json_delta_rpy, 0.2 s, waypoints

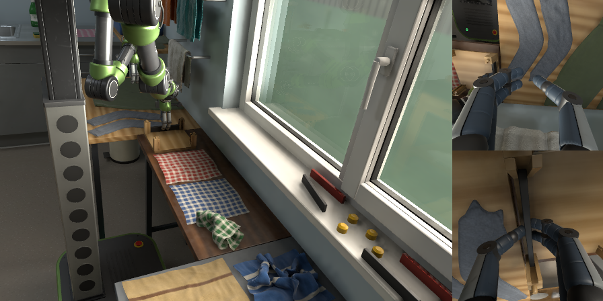R 335 329 40, -1 -8 -100, -1 -100 8, 3, tips 0 -10 144, 12 11 145, -12 11 145. L 217 470 242, 0 0 -100, 0 100 0, 16, tips 0 18 146, 12 -15 146, -12 -15 146. Base. Camera -142 -1237 822, 42 77 -48, 90 -42 10

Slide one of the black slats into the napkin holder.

{"right": {"position": {"x": -0.2, "y": 0.3, "z": -0.4}, "rotation": {"roll": 0.3, "pitch": -0.5, "yaw": 0.0}, "grip": 0.06, "thumb": {"thumb_x": 0.0, "thumb_y": -2.8, "thumb_z": 0.3}, "index": {"index_x": 0.0, "index_y": 2.3, "index_z": 0.1}, "middle": {"middle_x": 0.0, "middle_y": 2.3, "middle_z": 0.1}}, "left": {"position": {"x": 0.0, "y": -0.4, "z": 0.2}, "rotation": {"roll": -0.1, "pitch": -0.5, "yaw": 0.4}, "grip": 0.12, "thumb": {"thumb_x": 0.0, "thumb_y": -1.2, "thumb_z": -0.8}, "index": {"index_x": 0.0, "index_y": -0.1, "index_z": 0.1}, "middle": {"middle_x": 0.0, "middle_y": -0.1, "middle_z": 0.1}}, "base": {"forward": -0.4, "left": -0.4, "turn_left": 0.0}}
